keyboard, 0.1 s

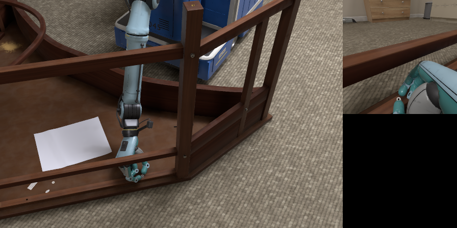R -84 1247 857, 46 83 -31, -56 0 -83, 4, tips 20 40 128, 21 71 130, 7 52 88, -12 48 79, -25 46 71. Camera 1287, 2 72 69, 100 -2 0

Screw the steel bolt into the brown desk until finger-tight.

> x1
